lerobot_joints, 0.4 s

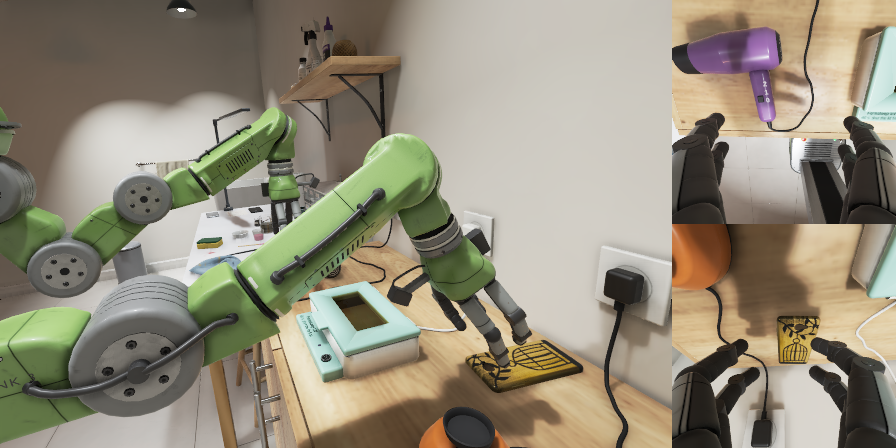R joints -5 40 38 42 138 113 61, 760 -162 100, 46 -5 -88, 8 100 -1, 69, tips 18 -47 148, 18 38 147, -18 38 147, -18 -38 147. L joints 11 29 86 4 74 -164 153, 578 299 146, 0 0 -100, 0 -100 0, 126, tips 18 74 147, 18 -74 147, -18 -74 147, -18 74 147. Torso joints 545. Camera 451 -491 365, 30 92 -24, 94 -32 -7
{"right_j1.pos": -4.8, "right_j2.pos": 40.0, "right_j3.pos": 38.2, "right_j4.pos": 41.7, "right_j5.pos": 138.1, "right_j6.pos": 112.8, "right_j7.pos": 60.8, "right_grip.pos": 55, "right_thumb_x.pos": 18.4, "right_thumb_y.pos": -47.4, "right_thumb_z.pos": 147.9, "right_index_x.pos": 18.4, "right_index_y.pos": 37.7, "right_index_z.pos": 147.1, "right_middle_x.pos": -18.4, "right_middle_y.pos": 37.7, "right_middle_z.pos": 147.1, "right_ring_x.pos": -18.4, "right_ring_y.pos": -37.7, "right_ring_z.pos": 147.1, "left_j1.pos": 11.5, "left_j2.pos": 28.8, "left_j3.pos": 85.9, "left_j4.pos": 3.5, "left_j5.pos": 74.0, "left_j6.pos": -163.8, "left_j7.pos": 152.5, "left_grip.pos": 100, "left_thumb_x.pos": 18.4, "left_thumb_y.pos": 74.0, "left_thumb_z.pos": 146.6, "left_index_x.pos": 18.4, "left_index_y.pos": -74.1, "left_index_z.pos": 146.5, "left_middle_x.pos": -18.4, "left_middle_y.pos": -74.1, "left_middle_z.pos": 146.5, "left_ring_x.pos": -18.4, "left_ring_y.pos": 74.1, "left_ring_z.pos": 146.5, "t1.pos": 545.2}

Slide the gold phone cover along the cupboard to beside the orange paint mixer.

{"right_j1.pos": -6.7, "right_j2.pos": 45.0, "right_j3.pos": 26.0, "right_j4.pos": 42.8, "right_j5.pos": 144.9, "right_j6.pos": 89.9, "right_j7.pos": 76.0, "right_grip.pos": 72, "right_thumb_x.pos": 18.4, "right_thumb_y.pos": -53.4, "right_thumb_z.pos": 146.9, "right_index_x.pos": 18.4, "right_index_y.pos": 52.7, "right_index_z.pos": 147.1, "right_middle_x.pos": -18.4, "right_middle_y.pos": 52.7, "right_middle_z.pos": 147.1, "right_ring_x.pos": -18.4, "right_ring_y.pos": -52.7, "right_ring_z.pos": 147.1, "left_j1.pos": 11.5, "left_j2.pos": 28.8, "left_j3.pos": 86.0, "left_j4.pos": 3.5, "left_j5.pos": 74.1, "left_j6.pos": -163.8, "left_j7.pos": 152.6, "left_grip.pos": 100, "left_thumb_x.pos": 18.4, "left_thumb_y.pos": 74.0, "left_thumb_z.pos": 146.6, "left_index_x.pos": 18.4, "left_index_y.pos": -74.1, "left_index_z.pos": 146.5, "left_middle_x.pos": -18.4, "left_middle_y.pos": -74.1, "left_middle_z.pos": 146.5, "left_ring_x.pos": -18.4, "left_ring_y.pos": 74.1, "left_ring_z.pos": 146.5, "t1.pos": 545.2}
